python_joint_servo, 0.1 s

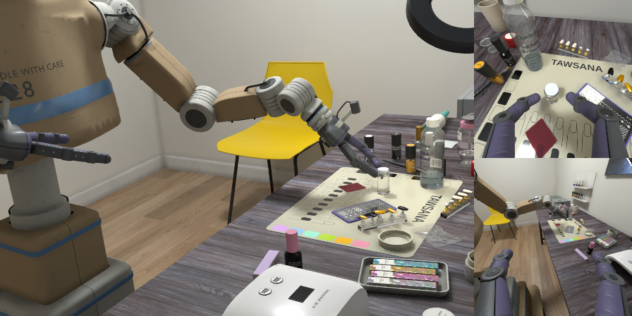R joints 26 61 -22 141 -45 5 167, 316 -111 260, 25 91 -34, 96 -28 -4, 126, tips 0 -74 146, 0 74 147. L joints 26 24 4 80 -26 -57 128, 588 461 64, 70 17 -69, 24 -97 0, 41, tips 0 29 146, 0 -29 147. Torso joints 458. Camera 1012 -661 496, -55 77 -31, 83 55 -9
right.servo_j([0.446, 1.067, -0.379, 2.454, -0.786, 0.079, 2.918])
right.gripper.move(0.126)
right.move_thumb(0.000, -0.074, 0.146)
right.move_index(0.000, 0.074, 0.147)
left.servo_j([0.449, 0.426, 0.071, 1.401, -0.462, -0.989, 2.227])
left.gripper.move(0.041)
left.move_thumb(0.000, 0.029, 0.146)
left.move_index(0.000, -0.029, 0.147)
torso.move(0.458)

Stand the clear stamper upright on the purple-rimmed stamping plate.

left.servo_j([0.484, 0.430, 0.020, 1.293, -0.393, -0.913, 2.186])
left.move_thumb(0.000, 0.030, 0.146)
left.move_index(0.000, -0.028, 0.147)
